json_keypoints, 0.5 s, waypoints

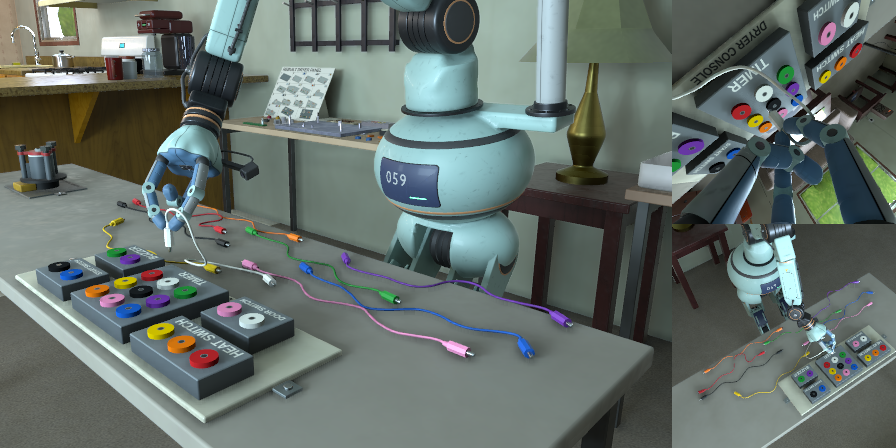R 573 -16 831, 57 31 -76, 66 38 65, 15, tips 0 29 102, 9 3 144, -9 3 144. Base. Camera 977 730 1068, -67 -68 -28, -71 70 -1
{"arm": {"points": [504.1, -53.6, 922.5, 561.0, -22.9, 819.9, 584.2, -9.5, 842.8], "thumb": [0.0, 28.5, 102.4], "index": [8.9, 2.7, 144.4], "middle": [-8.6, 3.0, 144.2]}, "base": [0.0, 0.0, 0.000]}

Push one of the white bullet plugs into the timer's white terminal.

{"arm": {"points": [517.1, -51.0, 893.2, 579.5, -14.9, 796.8, 592.8, -7.7, 810.2], "thumb": [0.0, 28.5, 101.8], "index": [-4.2, 1.8, 137.7], "middle": [4.3, 1.9, 137.4]}, "base": [-0.2, -0.1, 0.000]}
